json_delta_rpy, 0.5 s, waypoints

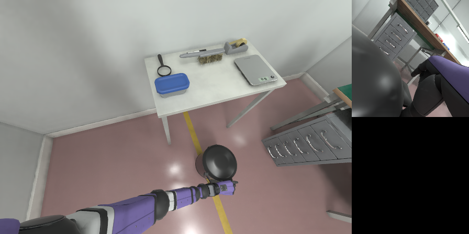R 552 -99 359, 57 -10 -81, 80 -15 58, 47, tips 15 2 122, 15 93 121, 6 36 87, -9 31 79, -18 32 70. Base. Camera 217 59 1268, 12 42 -90, 96 -28 0

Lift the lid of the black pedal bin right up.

{"arm": {"position": {"x": 0.1, "y": 1.4, "z": 14.1}, "rotation": {"roll": -1.9, "pitch": -1.3, "yaw": 1.3}, "thumb": {"thumb_x": -0.2, "thumb_y": 0.0, "thumb_z": -0.1}, "index": {"index_x": 0.6, "index_y": -0.5, "index_z": 0.4}, "middle": {"middle_x": 0.0, "middle_y": 0.0, "middle_z": 0.1}, "ring": {"ring_x": -0.1, "ring_y": -0.4, "ring_z": -0.5}, "little": {"little_x": -0.1, "little_y": -0.5, "little_z": 0.8}}, "base": {"forward": 0.0, "left": -0.1, "turn_left": 0.0}}
